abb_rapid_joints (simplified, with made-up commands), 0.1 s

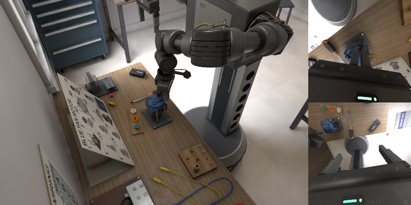R joints 155 21 -120 129 -48 45 -161, 357 -149 375, 0 0 -100, 0 -100 0, 110. L joints 111 10 -113 119 -64 10 147, 425 85 149, -1 0 -100, 76 65 0, 8. Torso joints 700. Base. Camera 819 681 895, -33 -59 -74, -85 53 -5
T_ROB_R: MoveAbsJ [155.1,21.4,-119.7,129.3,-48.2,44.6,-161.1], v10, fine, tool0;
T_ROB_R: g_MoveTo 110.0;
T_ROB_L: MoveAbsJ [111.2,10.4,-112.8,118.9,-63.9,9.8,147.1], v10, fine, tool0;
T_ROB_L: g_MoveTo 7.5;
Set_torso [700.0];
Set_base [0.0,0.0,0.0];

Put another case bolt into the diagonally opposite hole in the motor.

T_ROB_R: MoveAbsJ [155.0,21.4,-119.7,129.3,-48.2,44.6,-161.1], v10, fine, tool0;
T_ROB_L: MoveAbsJ [111.0,10.5,-112.8,119.1,-63.8,9.3,146.9], v20, fine, tool0;
T_ROB_L: g_MoveTo 5.2;
